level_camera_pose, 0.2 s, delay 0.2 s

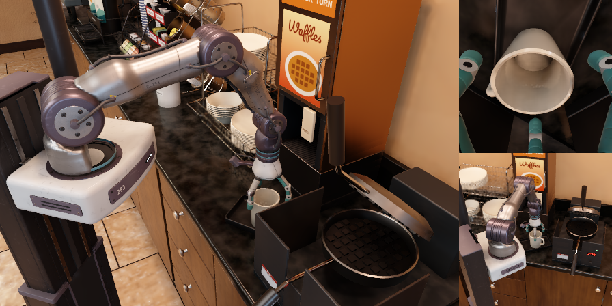R 87 650 778, 0 100 0, 73 0 69, 106, tips 0 -60 123, 51 30 123, -52 30 123. Camera 747, -1 55 84, 100 2 0
R522662444500600500573500569106t500500500i500500500m500500500

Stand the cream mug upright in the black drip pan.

R515646441500600500573500568106i501500500
